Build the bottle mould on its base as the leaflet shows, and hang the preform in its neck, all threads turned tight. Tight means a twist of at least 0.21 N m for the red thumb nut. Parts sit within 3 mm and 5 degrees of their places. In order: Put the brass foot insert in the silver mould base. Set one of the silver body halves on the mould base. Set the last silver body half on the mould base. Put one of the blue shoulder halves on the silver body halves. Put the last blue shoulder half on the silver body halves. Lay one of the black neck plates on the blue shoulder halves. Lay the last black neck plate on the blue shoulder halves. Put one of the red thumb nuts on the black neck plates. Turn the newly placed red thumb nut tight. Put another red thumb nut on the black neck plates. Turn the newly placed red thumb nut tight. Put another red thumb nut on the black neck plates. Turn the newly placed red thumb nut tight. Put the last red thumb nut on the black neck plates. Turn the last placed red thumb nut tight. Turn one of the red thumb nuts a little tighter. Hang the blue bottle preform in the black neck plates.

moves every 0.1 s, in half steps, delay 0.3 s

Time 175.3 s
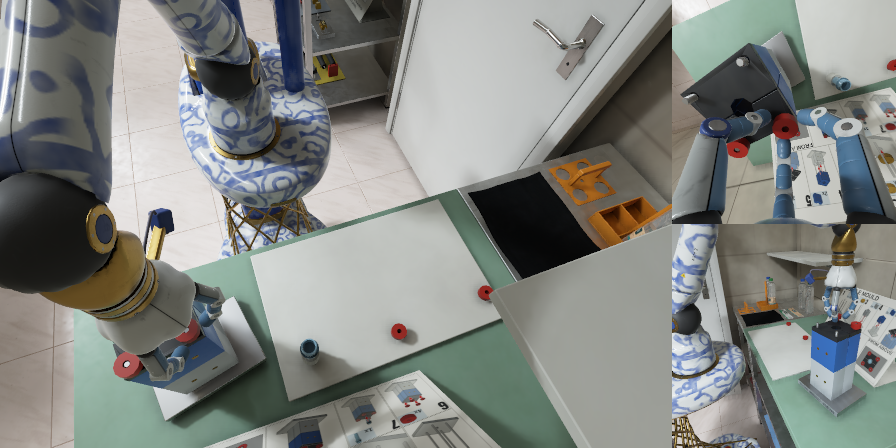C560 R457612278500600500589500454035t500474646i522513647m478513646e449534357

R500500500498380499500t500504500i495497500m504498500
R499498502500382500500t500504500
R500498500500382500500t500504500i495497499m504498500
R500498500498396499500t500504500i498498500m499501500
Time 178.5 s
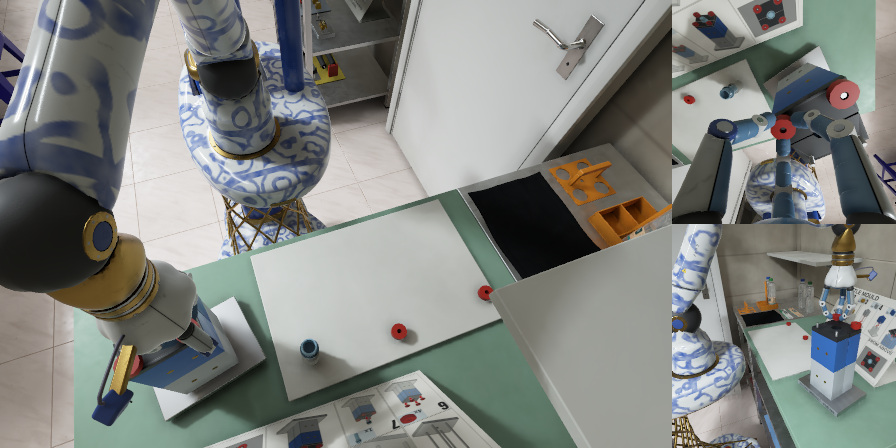C560 R457612278500600500419500559023t500481646i516508646m482510646e461534357

R500500500t500498500i501502500m498501500
Rt500497500i502503500m497501500
Ri501503499
Rm499500500
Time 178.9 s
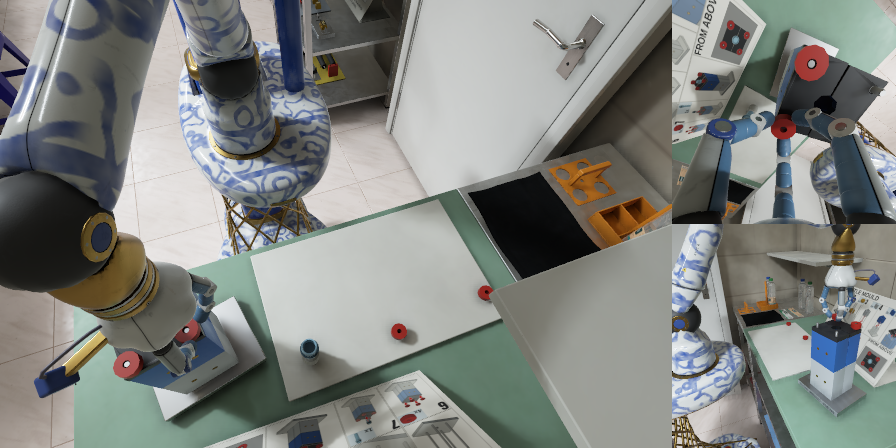C560 R458612278500600500461500592027t500479646i519508647m480511646e464534357

R500500500500492500500t500499500i502502500m500501500
R500500500500450500500t500499500
R500498500500406500500t500498500m500501500
R500498500500386500500
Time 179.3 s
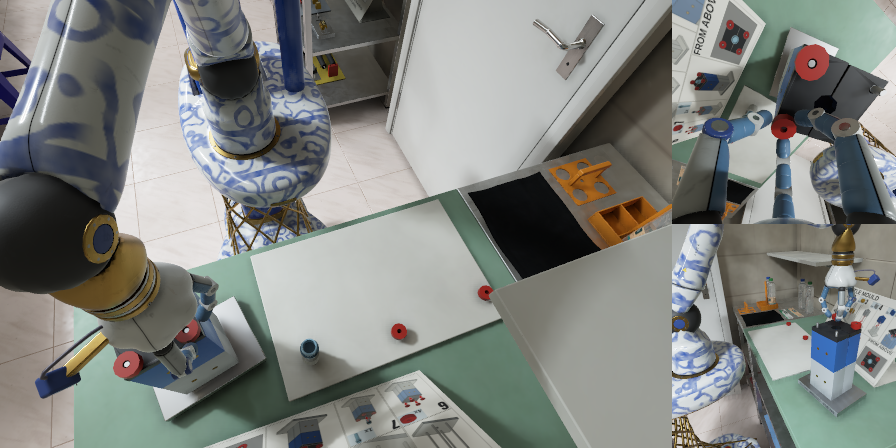C560 R458612278500600500461500592032t500476646i520511646m478512646e464534357

R500500500500380500500
R500500500500380500500
R497500501500382500500
R497500501501382498500
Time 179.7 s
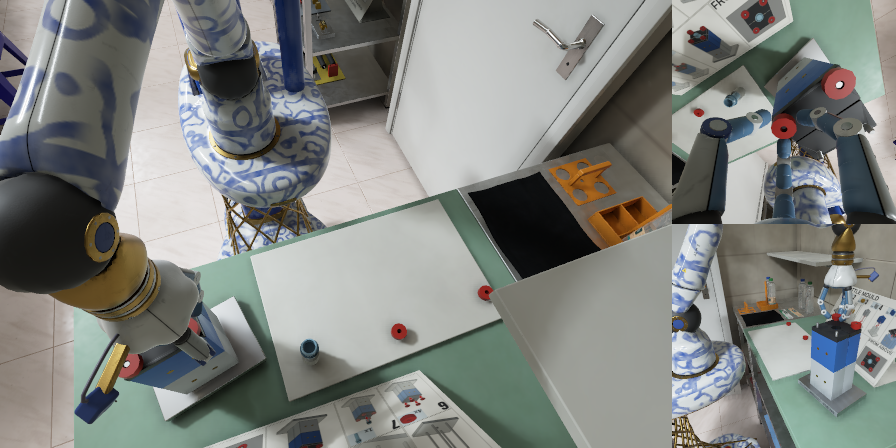C560 R458612278500600500416500555035t500474646i522512646m478513647e462534357

R500500500500382500500
R500500500500380500500
R500498500500380500500
R500498500501380498500
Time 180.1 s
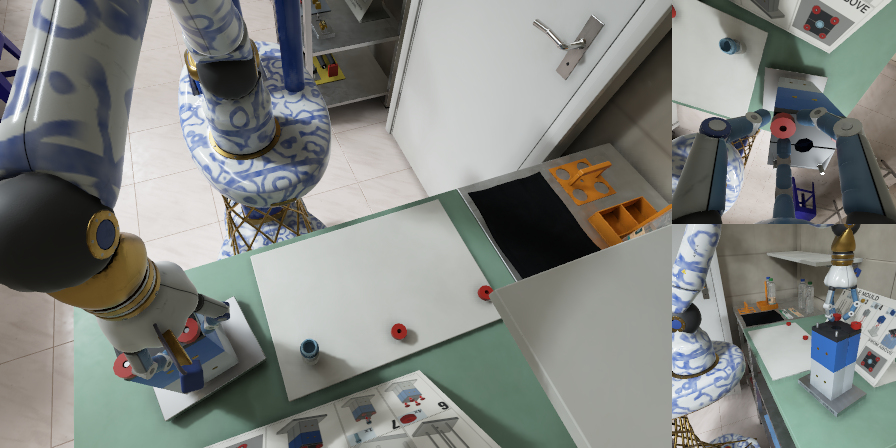C560 R457612278500600500402500480035t500474646i522512646m478513647e458534357

R500500500500382500500
R500500500500382500500
R500498500500382500500
R500500500500380500500
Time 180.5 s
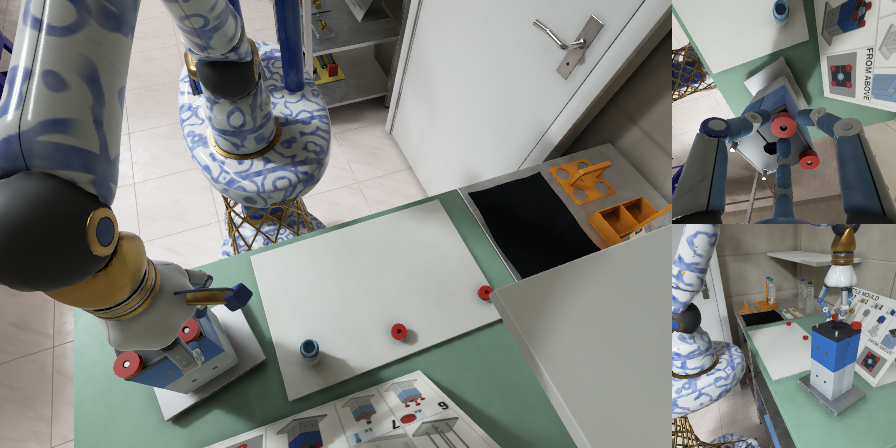C560 R458612278500600500465500406035t500474646i522512646m478513647e455534357

R500500500500380500500
R500500500500380500500
R500500500500382500500
R499500502500382500500
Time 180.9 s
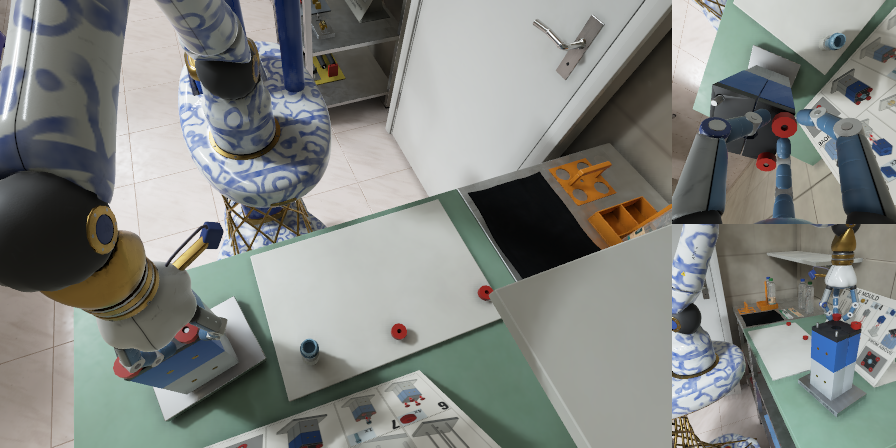C560 R458612278500600500551500414035t500474646i522512646m478513647e452534357

R499498502500380500500
R500498500500380500500
R500500500498380499500t500502500i498499500m502499500
R500500500498380499500t500505500i496498500m504498500
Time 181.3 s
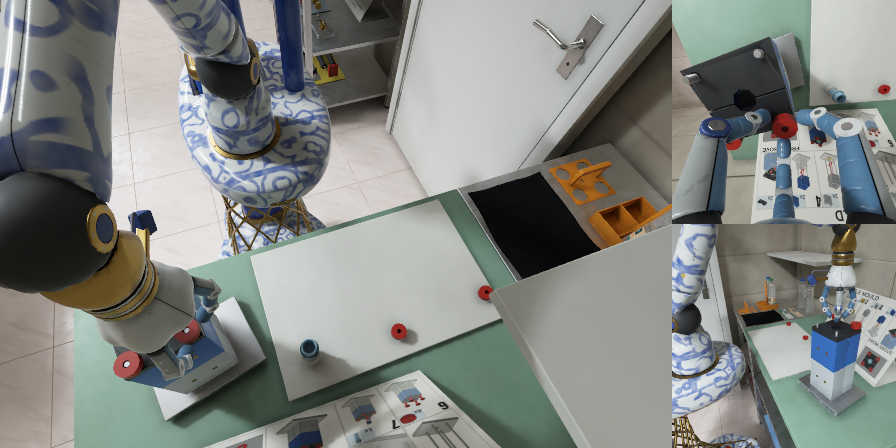C560 R458612278500600500599500487035t500474646i522512646m478513647e449534357

R500500500498382499500m504498500
R500500500500382500500t500505500i496498500m504498500e476504496
R498500499499398502500t500505500i496498500m500501500
R498498499500480500500t500502500i501500500m499501500
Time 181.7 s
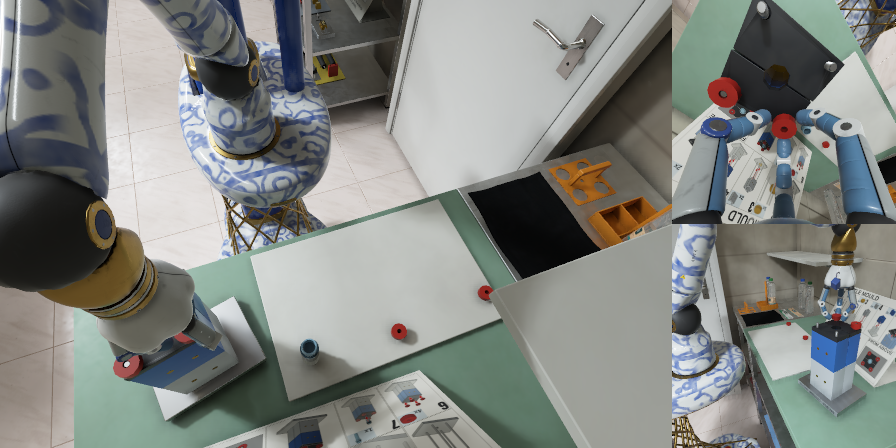C560 R458612278500600500572500569032t500476646i521512646m479512647e446534357

R502500501500568500500t500503498i495497497m508496496
R502500501500612500500t500508496i489494494m515492493
R499500502500620500500t500512494i482492491m518489491
R500498500500620500500t500511495m516490492
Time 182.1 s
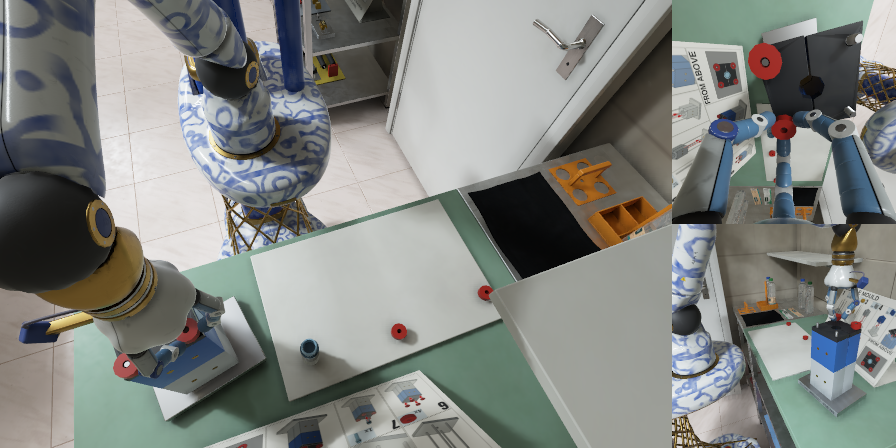C560 R457612278500600500522500598026t500480647i517510647m479512647e443535356

R500498500500620500500
R500498500500620500500i483494492
R501498498501618498500
R499498497501620498500
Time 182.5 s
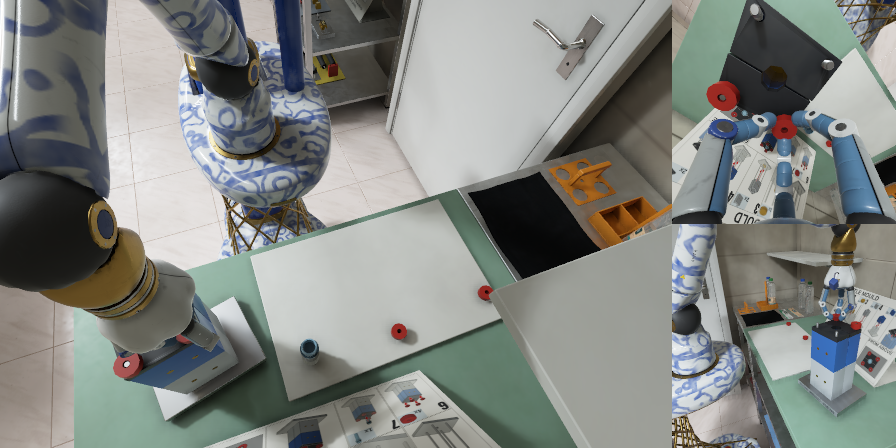C560 R457612278500600500588500547023t500482646i517508646m482511646e447534357

R499498497502620501500
R499500497502618501500
R499500497500618500500
R498498499500620500500i482496492m514491493
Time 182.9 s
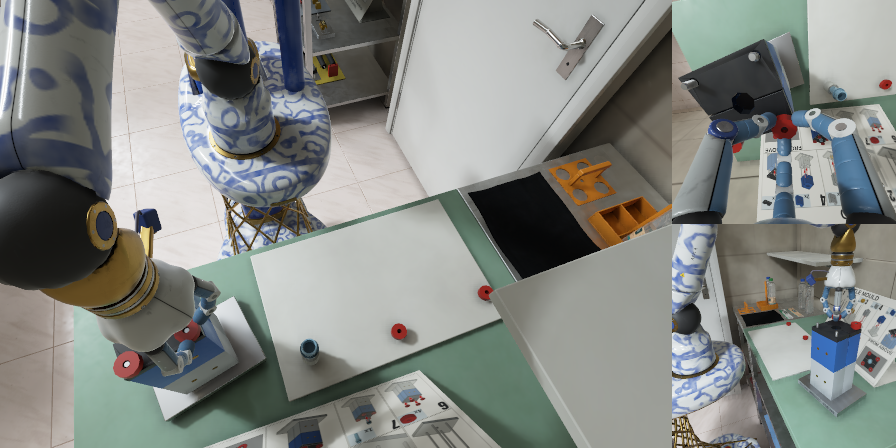C560 R458612278501600500592499460023t500482646i518508646m483511646e450533357

R498500499500620500500
R496500498500620500500
R496498498500618500500
R496500498500618500500
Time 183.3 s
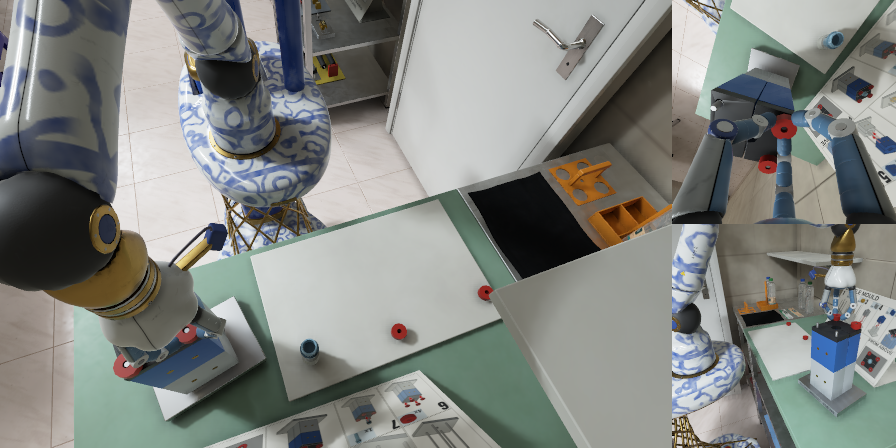C560 R458612278500600500526500404023t500481646i518508646m483511646e453533357

R496500498500620500500
R496498500500620500500
R496500500502620501500
R497500501500620500500
